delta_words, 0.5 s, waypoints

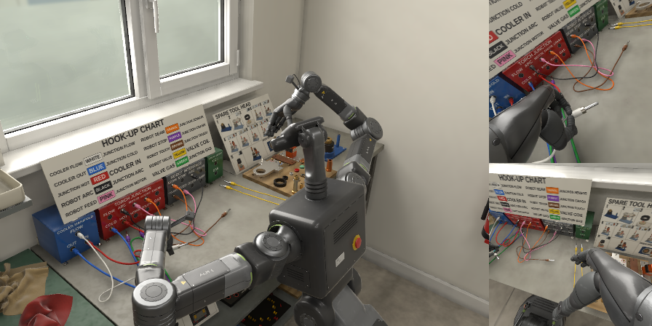R 147 643 1465, -15 79 -60, -70 34 62, 96, tips 15 -12 123, 21 106 124, 4 106 125, -13 107 122, -28 104 102. L -229 916 1088, 20 97 10, 46 0 -89, 0, tips 18 -38 106, 19 -53 108, 6 -45 63, -10 -42 57, -22 -42 51. Base. Camera 974, 1 47 88, 100 -2 0

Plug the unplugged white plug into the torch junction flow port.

R right 0t500500500 L left 3 up 3 away 1 ccw 2 open 1t504475482i506524479m500500500r499499499l501501500 B500500500
